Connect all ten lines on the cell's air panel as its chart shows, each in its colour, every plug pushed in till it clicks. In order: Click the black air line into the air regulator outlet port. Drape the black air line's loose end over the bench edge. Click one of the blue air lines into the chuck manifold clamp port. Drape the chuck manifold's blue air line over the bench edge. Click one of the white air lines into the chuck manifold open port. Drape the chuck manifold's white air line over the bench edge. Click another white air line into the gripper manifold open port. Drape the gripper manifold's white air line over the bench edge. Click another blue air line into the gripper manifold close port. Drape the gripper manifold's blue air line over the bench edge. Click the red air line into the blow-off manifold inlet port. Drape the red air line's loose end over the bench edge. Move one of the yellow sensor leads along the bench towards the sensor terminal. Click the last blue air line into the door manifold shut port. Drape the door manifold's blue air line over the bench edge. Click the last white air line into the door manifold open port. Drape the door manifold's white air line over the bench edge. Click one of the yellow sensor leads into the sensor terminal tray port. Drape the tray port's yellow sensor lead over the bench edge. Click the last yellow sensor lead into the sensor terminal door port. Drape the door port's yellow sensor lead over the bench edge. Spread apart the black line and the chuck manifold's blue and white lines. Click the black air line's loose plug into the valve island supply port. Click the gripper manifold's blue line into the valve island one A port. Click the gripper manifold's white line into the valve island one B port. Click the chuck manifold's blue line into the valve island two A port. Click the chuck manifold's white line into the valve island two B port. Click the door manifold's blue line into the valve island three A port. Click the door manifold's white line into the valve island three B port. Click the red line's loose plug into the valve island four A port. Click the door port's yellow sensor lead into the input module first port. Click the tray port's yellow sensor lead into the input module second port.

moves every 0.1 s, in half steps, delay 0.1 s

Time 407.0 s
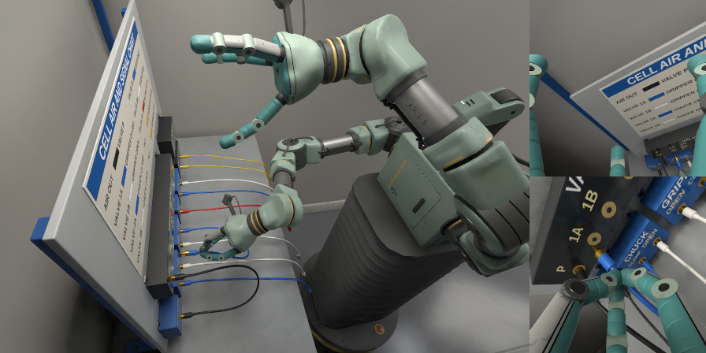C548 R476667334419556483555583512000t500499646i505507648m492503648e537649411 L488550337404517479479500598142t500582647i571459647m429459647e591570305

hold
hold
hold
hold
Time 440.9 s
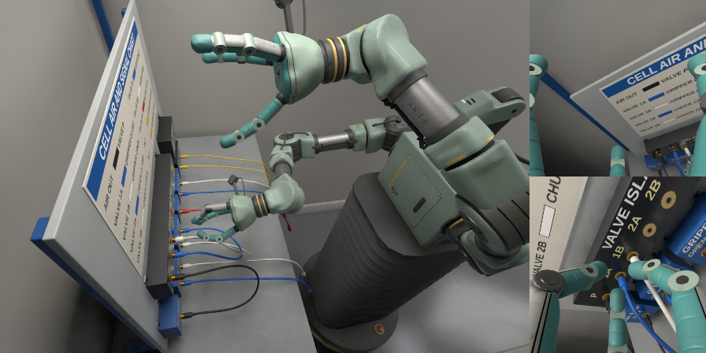C548 R474654346409533476534594499027t500479647i518511647m481511647e535654428 L488550337404517479479500598142t500582647i571459647m429459647e591569305

R554462512494494452500
R554464512492498456500
R554470512490502458500
R554480510487512465500
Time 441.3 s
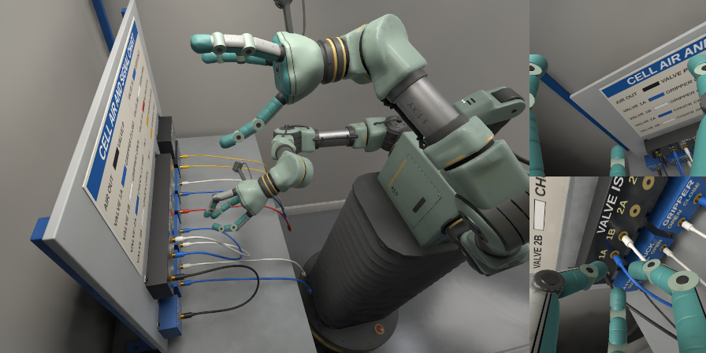C548 R483649348421555471558581497026t500479647i518511647m482511647e534647428 L488550337404517479479500598142t500582647i571459647m429459647e591569305

R554490510485520469500
R554500506483530475500
R552504506481536477500
R552508504481540479500
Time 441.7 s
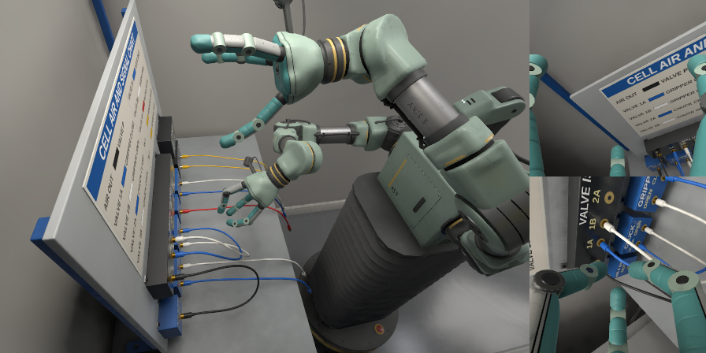C548 R492648350429565475570569481026t500479647i518511647m482511647e534641427 L488550337404517479479500598142t500582647i571459647m429459647e591569305

R552508506481540481500
R552508506481540481500
R552508506481542481500
R552508506481542481500
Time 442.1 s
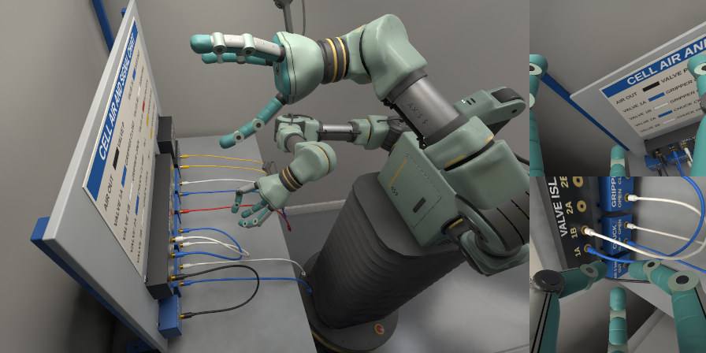C548 R501650351432571483570557457026t500479647i518511647m482511647e534632426 L488550337404517479479500598142t500582647i571459647m429459647e591569305

R552508506481542481500
R552508508481540481500
R552508508479540481500
R552508508479540481500
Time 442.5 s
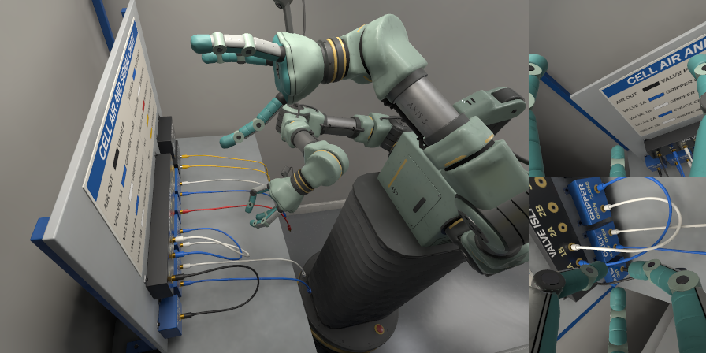C548 R510652353436577491562544435026t500479647i518511647m482511647e535622425 L488550337404517479479500598142t500582647i571459647m429459647e591569305

R550508508479542479500
R550508506481542479500
R550508506481540479500
R552512506481540481500e506478498
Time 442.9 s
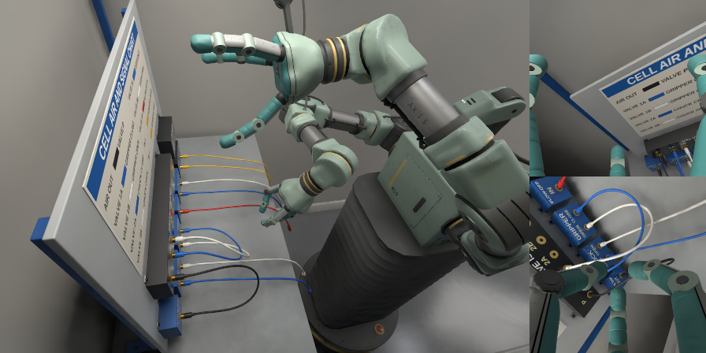C548 R518654354444583496547528416026t500479647i518511647m482511647e537613424 L488550337404517479479500598142t500582647i571459647m429459647e591569305

R552516506479538481500
R552530504477536479500
R550544502475534479500
R550566500475532477500
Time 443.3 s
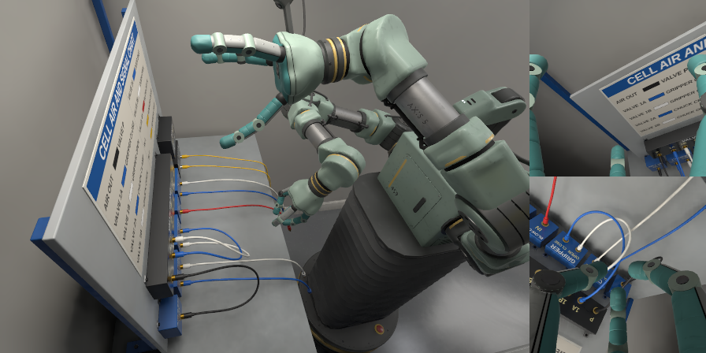C548 R527658355453588496529511405026t500479647i518511647m482511647e538612425 L488550337404517479479500598142t500582647i571459647m429459647e591569305

R550580498473532477500
R550588496471530477500e479584519
R550592494469528477500
R550594494467528477500
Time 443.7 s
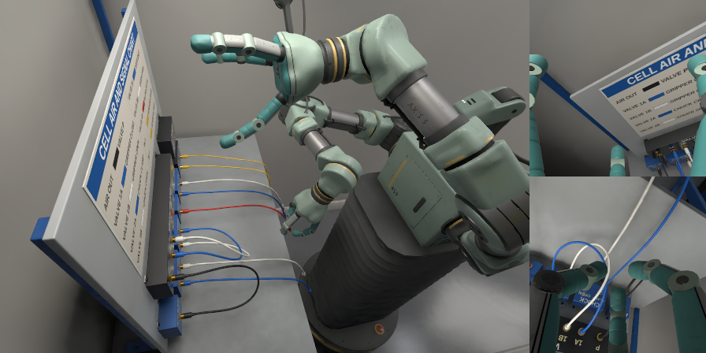C548 R536673354464593489511493401026t500479647i518511647m482511647e535623427 L488550337404517479479500598142t500582647i571459647m429459647e591569305

R550594494467528477500
R552594496469528477500
R552594496469528477500e501622532
R552594496469528477500e509630532
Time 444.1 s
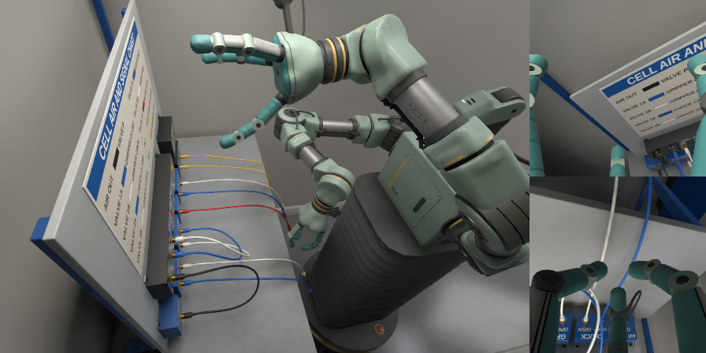C548 R544690352475594476492473404026t500479647i518511647m482511647e534641431 L488550337404518479479500598142t500582647i571459647m429459647e591569305

R552596494469528477500e516636537
R552594494469528477500e526638541
R550594494469528479500e538642544
R548594492469528481500
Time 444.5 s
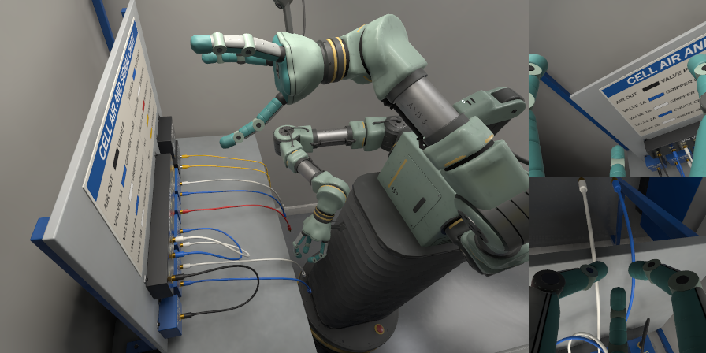C548 R553706351483591463471459414026t500479647i518511647m482511647e537664437 L488550337404518479479500598142t500582647i571459647m429459647e591570305

R542594492469526483500
R537592488469526487500
R529588487468524489500
R521578485470522493500
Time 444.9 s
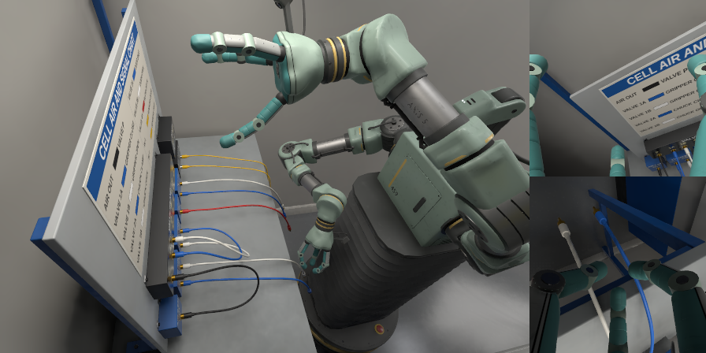C548 R560723349484584449453448428026t500479647i518511647m482511647e549688445 L488550337404517479479500598142t500582647i571459647m429459647e591570305

R515566487474518495500
R510548488480514499500
R508532492488508499500
R506516496494504500500
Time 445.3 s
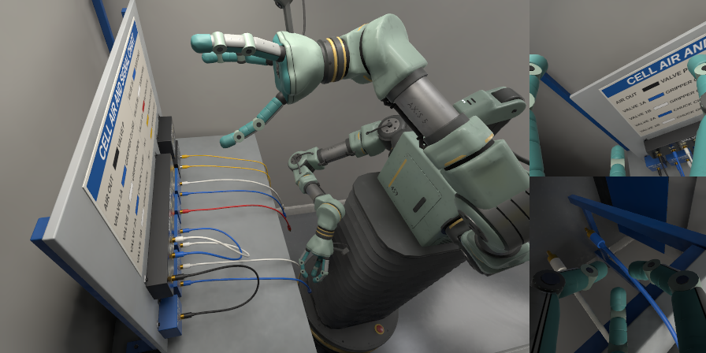C548 R562734346481577439445440442026t500479647i518511647m482511647e560700450 L488550337404517479479500598142t500582647i571459647m429459647e591570305

hold
R502500500
hold
hold
hold
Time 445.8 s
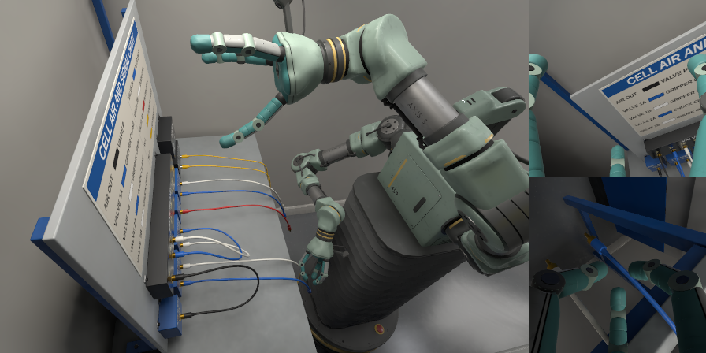C548 R563736346481576438444440443026t500479647i518511647m482511647e561701450 L488550337404517479479500598142t500582647i571459647m429459647e591570305

hold
R500498498
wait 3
R502506496
R502518490500500502500
R503536484
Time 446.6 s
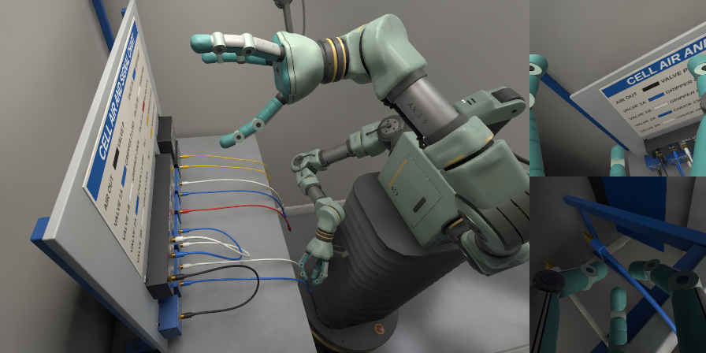C548 R562736345481576438444440443026t500479647i518511647m482511647e561701450 L488550337404517479479500598142t500582647i571459647m429459647e591570305

R503548480502500502500
R503546480
R503536484502502502500
R500520490
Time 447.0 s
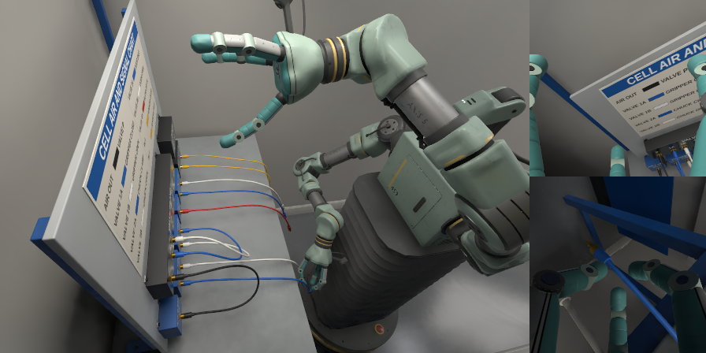C548 R562744342480576438444440443026t500479647i518511647m482511647e564705447 L488550337404517479479500598142t500582647i571459647m429459647e591570305

R502508496
hold
Rt500504500i496497500m504497500
Rt500505500i495497500m505497500
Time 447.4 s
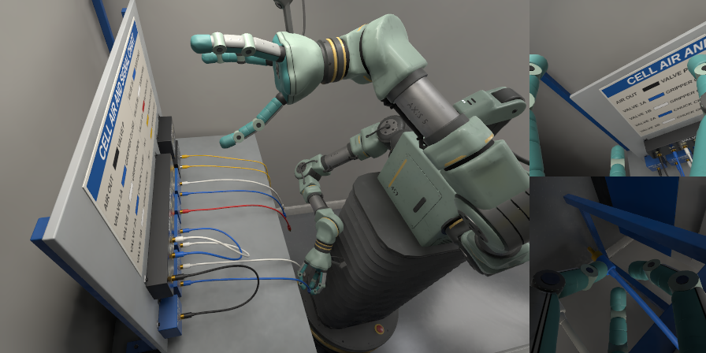C548 R562746341479576439444439443026t500479647i518511647m482511647e565706446 L488550337404517479479500598142t500582647i571459647m429459647e591570305

Rt500505500i495497500m505496500
Rt500505500i495497500m505497500
Rt500505500i495497500m505497500
Rt500505500i495497500m506497500
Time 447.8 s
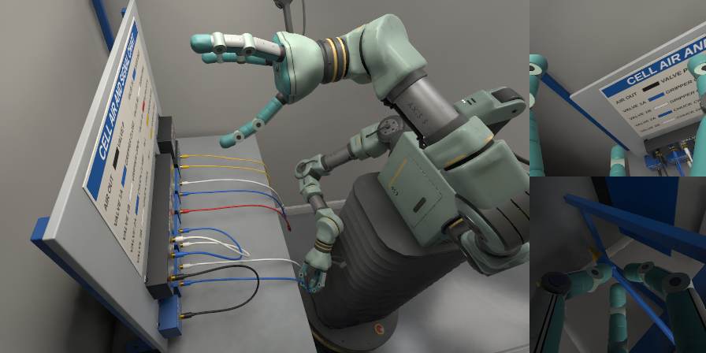C548 R562746341479576439444439443012t500486647i512507647m488507647e565706446 L488550337404517479479500598142t500582647i571459647m429459647e591570305

Rt500505500i495497500m506497500
Rt500505500i494497499m506496499
Rt500505500i493496499m508496499
Rt500505500i492496498m507497498
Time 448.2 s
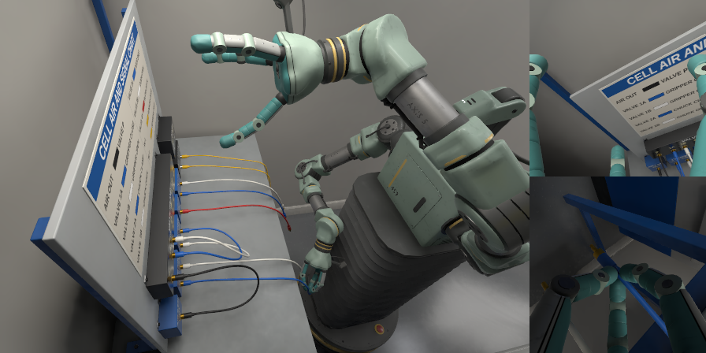C548 R562746341479576439444439443003t500492647i510505649m491504649e565706446 L488550337404517479479500598142t500582647i571459647m429459647e591570305

Rt500506500i495499498m504498498
Rt500505499i493498497m506497497
Rt500516490i475487483m526486483
Rt500528478i460477464m541477463
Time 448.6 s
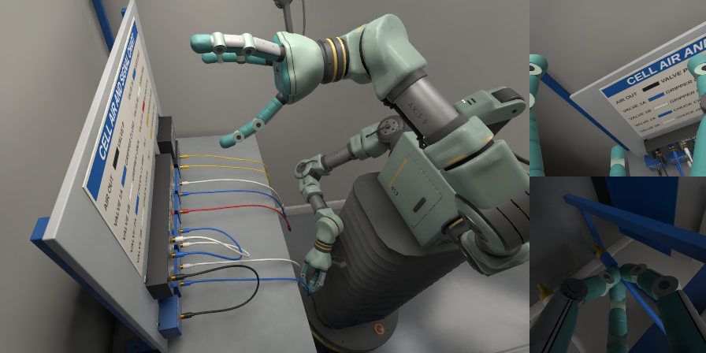C548 R562746341479576439444439443001t500496648i510505649m491505650e565706446 L488550337404517479479500598142t500582647i571459647m429459647e591570305

Rt500536467i453474445m547473443
Rt500533470i455475448m546474446
Ri455475447
R502496500t500531472i455474446m546474445
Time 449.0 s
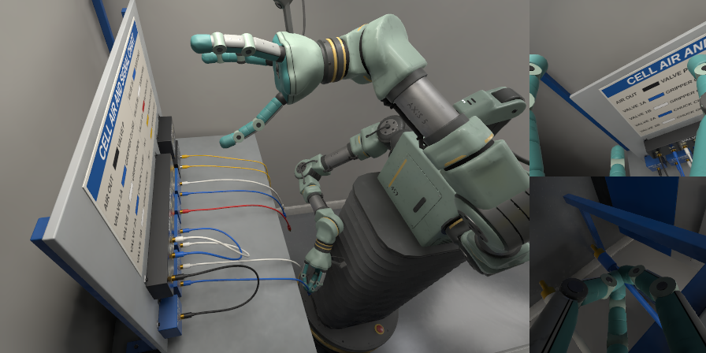C548 R562746341479576439444439443000t500500644i507504649m493503649e565706446 L488550337404517479479500598142t500582647i571459647m429459647e591570305

R502488500500498502500
R502478500502496502500m546474444
R504458500504494504500t500529474
R506440500508490506500
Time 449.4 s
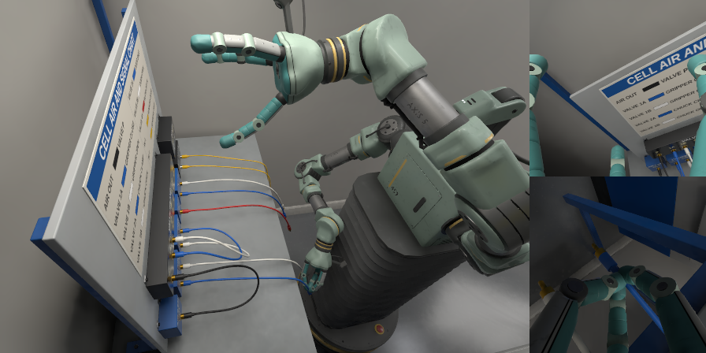C548 R562744341479577439446439442000t500501643i507505649m493504649e564704446 L488550337404517479479500598142t500582647i571459647m429459647e591570305

R504424500512484508500
R498418500514478511500
R492420502515472513500
R486426501517466515500
